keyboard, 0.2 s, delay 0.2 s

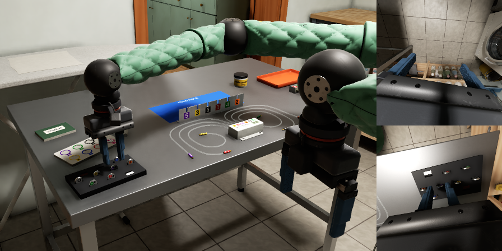R -189 493 830, 5 100 -6, -80 0 -60, 30. L 196 379 488, 0 100 0, 41 0 -91, 110. Camera 546, 0 44 90, 100 0 0

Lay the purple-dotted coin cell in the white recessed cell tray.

-
